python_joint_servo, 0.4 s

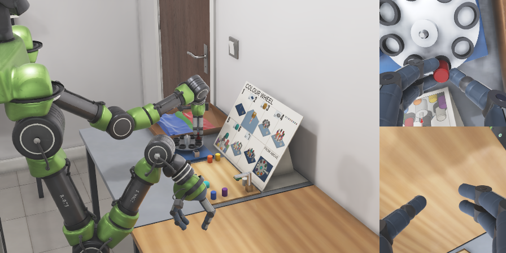R joints 12 8 142 -17 -108 -162, 446 -324 142, 9 0 -100, -77 64 -7, 40, tips 0 -29 145, 12 27 146, -12 28 147. L joints 9 47 61 -33 -84 -127, 742 386 67, 0 0 -100, 41 91 0, 11, tips 0 15 145, 12 -13 147, -12 -13 147. Torso joints 507. Base. Camera 15 -1468 972, 32 86 -40, 93 -36 -2
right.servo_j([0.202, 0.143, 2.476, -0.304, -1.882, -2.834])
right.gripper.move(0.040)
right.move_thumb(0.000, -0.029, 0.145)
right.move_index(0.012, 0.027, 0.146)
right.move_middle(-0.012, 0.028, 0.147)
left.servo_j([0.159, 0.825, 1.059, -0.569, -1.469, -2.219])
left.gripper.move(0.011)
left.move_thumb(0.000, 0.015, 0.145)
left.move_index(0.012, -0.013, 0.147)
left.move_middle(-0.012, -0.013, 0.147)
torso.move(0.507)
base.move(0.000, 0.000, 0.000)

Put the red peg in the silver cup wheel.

right.gripper.move(0.039)
right.move_middle(-0.012, 0.027, 0.147)
left.servo_j([0.159, 0.821, 1.056, -0.570, -1.463, -2.215])
left.gripper.move(0.000)
left.move_thumb(0.000, 0.009, 0.143)
left.move_index(0.012, -0.008, 0.145)
left.move_middle(-0.012, -0.008, 0.145)
